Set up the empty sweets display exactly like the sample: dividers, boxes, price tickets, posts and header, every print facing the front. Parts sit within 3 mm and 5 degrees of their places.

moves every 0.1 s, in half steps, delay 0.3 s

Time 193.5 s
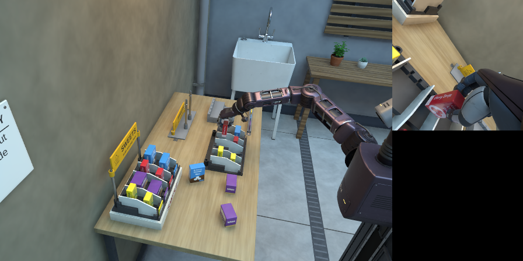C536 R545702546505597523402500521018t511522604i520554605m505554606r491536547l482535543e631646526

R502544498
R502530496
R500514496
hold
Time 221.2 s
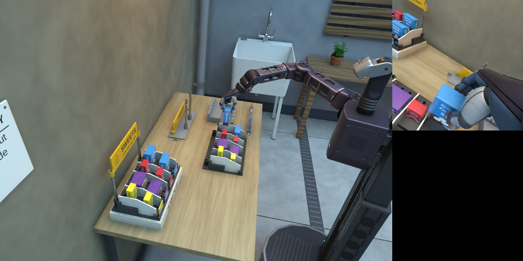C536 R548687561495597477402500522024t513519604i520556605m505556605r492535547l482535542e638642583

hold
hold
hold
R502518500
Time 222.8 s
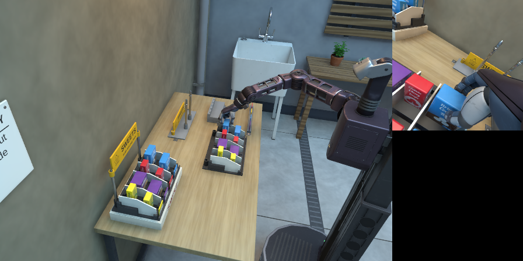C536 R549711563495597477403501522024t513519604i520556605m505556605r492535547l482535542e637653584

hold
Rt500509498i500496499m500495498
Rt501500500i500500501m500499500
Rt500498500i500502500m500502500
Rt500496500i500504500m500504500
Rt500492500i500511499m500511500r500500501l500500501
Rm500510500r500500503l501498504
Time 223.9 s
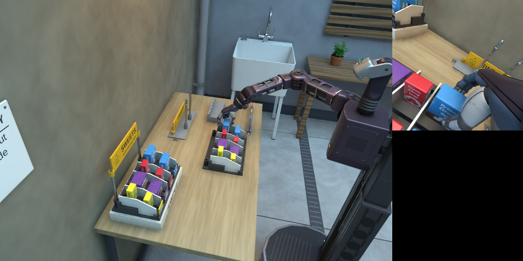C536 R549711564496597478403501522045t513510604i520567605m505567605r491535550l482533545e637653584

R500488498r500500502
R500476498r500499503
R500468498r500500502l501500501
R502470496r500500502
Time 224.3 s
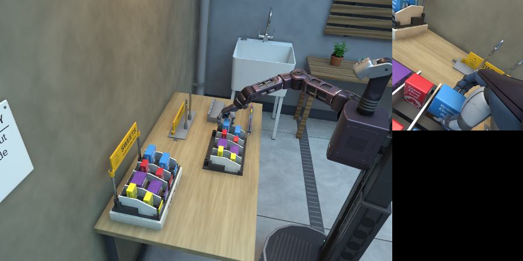C536 R549710564496597478403501522043t513511604i520567605m505568605r492534553l482532549e637653584

R502478498
hold
R500496498
hold
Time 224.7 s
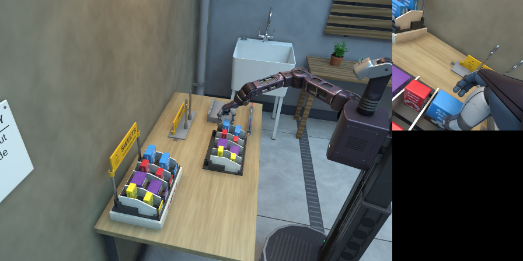C536 R549705564496597478403501522043t513511604i520567605m505567606r492534555l482532550e638650584

hold
Rt500499500i500501500m500499500
Rt500495501i499507501m499491496
Rt500487501i496515501m499476482
Rt500482499i494518499m500471466
Rt500484498i495514497m501480464
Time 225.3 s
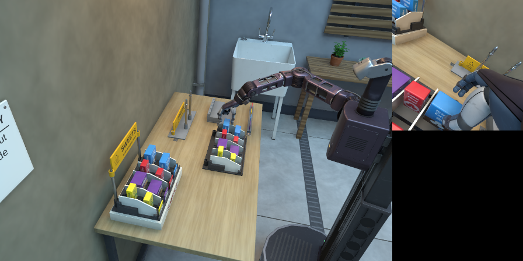C536 R549705564496597478403501522044t513510605i520569606m505565605r492534556l482532550e638650584

Rt500490498i496507498m501492478
Rt500495499
Rm500500496
hold
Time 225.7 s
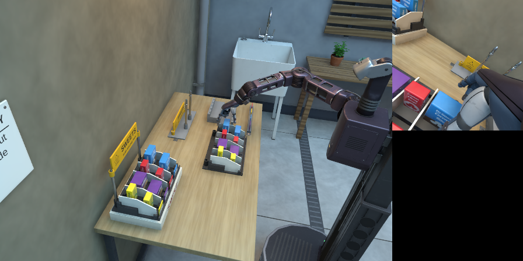C536 R549705564496597478403501522058t513491604i514587605m505536567r492534556l482532550e638650584

R505492505t500511501i500485501
R514478516i500484501
R531476540504500502500t500514501i500486501
R553492565508500503500t500511500i500488500e558490533
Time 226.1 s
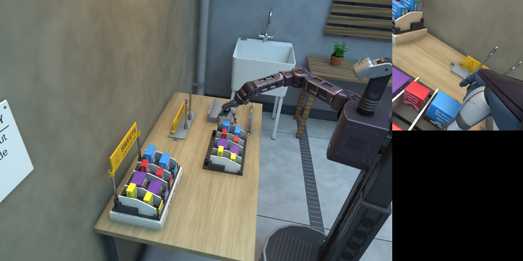C536 R549704564496597478403501522056t513492604i512585605m505536563r492534556l482532550e638650585

R568510587510500503500t500511500i500488500
R575524598512500501500t500511500i500489500
R577532600512500501500t500510500i500488500
R575534598512500501500t500509500i500494500
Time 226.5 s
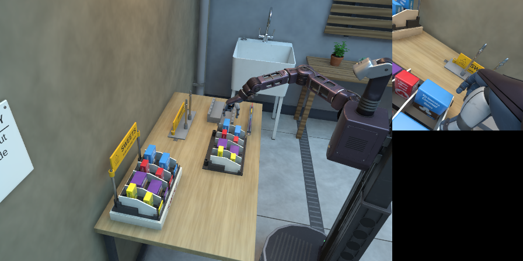C536 R558703576494598482403499522030t513508605i513566605m505536563r492534556l482532550e649649590

R575532598512500503500t500510500i500494500e578514521
R577534600512502503500t500500499i500497499
R575532598512502503500t500506499i501489498m500500499r500500499l500501499
R577536600512500501500t500502499i500497499m500501500r500500499l500501500
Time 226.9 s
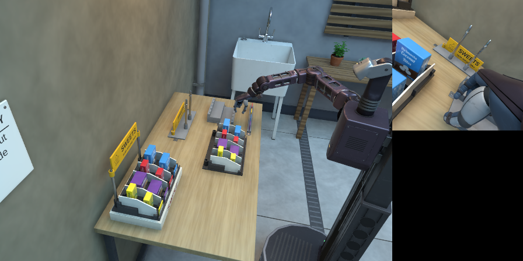C536 R573710597493599490403495522014t513519605i513556606m505536563r492534556l482532550e665653596

R571536593512500501500t501509498i501493498m500500499l500500499
R566538587510500501500t500503500i500504501m500500501r500500501l500500501
R552536569508500503500t500502500i500499500m500499500r500500501
R535532544506500503500t500507498i501493498m500500498r500501498l500500499e510512501
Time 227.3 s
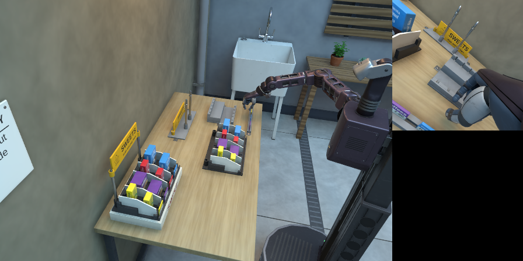C536 R589717618491600498403492522006t513524604i513549604m505537562r492534555l482533549e677658598

R517524522t500501500i500499500m500501500r500500499l501500500e500504500
R507512507t500506499i500496499m500500499r500500499l500500499e498500500
Rt500496502i499508502m500500501r500500501l500500501e504504498
Rm500500501r500500501
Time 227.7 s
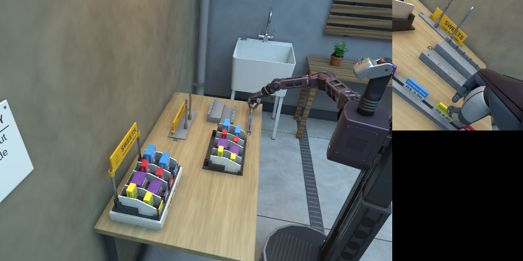C536 R597723629489599501403489522000t513530603i514545603m505537561r492534554l482533549e681660598

Rt499496501
hold
hold
hold
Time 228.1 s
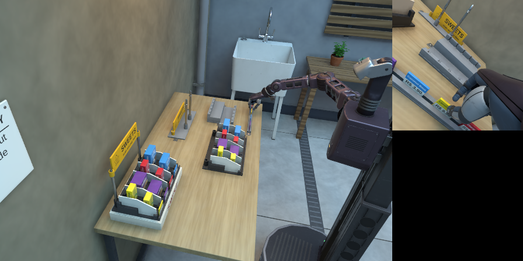C536 R597724629489599502403489522005t513527604i513552605m505537562r492534555l482533550e681661598

R498496496
hold
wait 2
R500512498502500500500t500504500i500496500
R502524498
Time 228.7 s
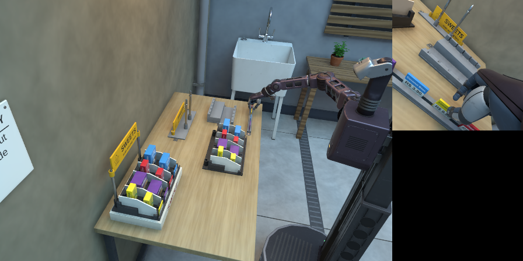C536 R597724629489599502403489522005t512527604i513552605m505537563r492534555l482533550e681661598

R502530500i500496500
R500524498502502500500t500503500i500496500
R500514498t500503500i500496500
Rt500503500i500495500
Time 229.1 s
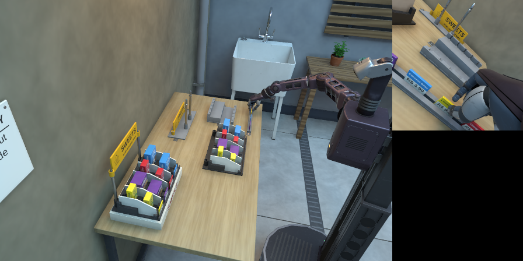C536 R597728629490599502403489522000t512530604i513549605m505537563r492534555l482533550e680662598

Rt500504500i501495499
Rt501502499i501496498
Rt501507498i501493497m500500497r500500498l500500498
Rt501507497l501500498
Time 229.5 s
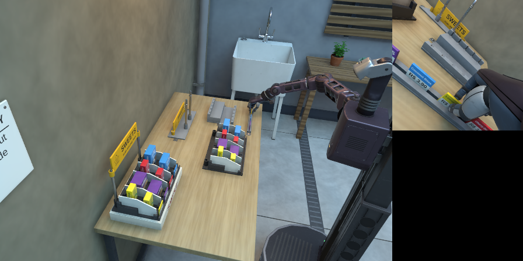C536 R597730629489599503403489522000t512532605i514546606m505537563r492534555l482533550e680663598

Ri501493498r500500497
Rm500500497l501500498
Rr500500498
Rl501499500
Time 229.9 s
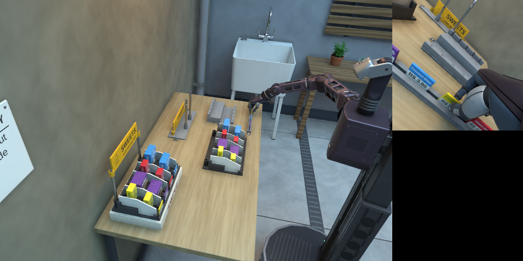C536 R597730629489599503403489522000t513533604i514545605m505537560r492534553l482533548e680663598

hold
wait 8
R500476496
R498452496
R497422488
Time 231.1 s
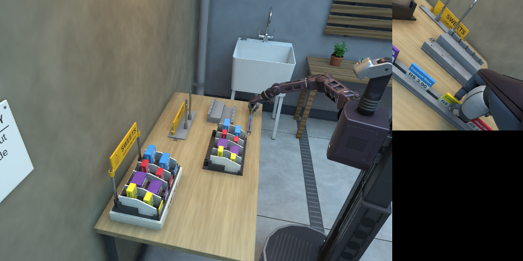C536 R597730629489599503403489522000t513532604i514545605m505537557r492534552l483532548e680663598

R496412469
R492438429498500500500
R487476390
R482500369496498502500
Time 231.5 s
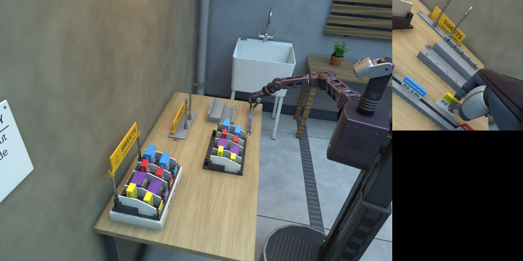C536 R596717627489599503403489522000t513532604i514545605m505537557r492534552l483532548e684658598

R478504364e492498503
R476506362496500502500e477498503
R474504362496500503500
R474506364
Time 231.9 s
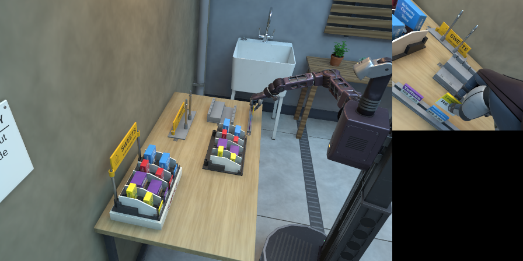C536 R593714603489599502403489522000t513532604i514545605m505537557r492534552l483532548e685656598

R474506366496500502500
R472506368496500502500
R470506367496500502500e413518486
R468506365496500503500e402522476
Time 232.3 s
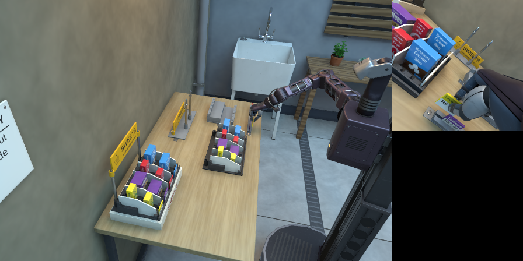C536 R587715576487599500403487522000t513532604i514545605m505537557r492534552l483532548e676659598

R468506367e395520467
R468506367496500502500e389528452
R465506369496500502500e390528442
R463506369e388518430
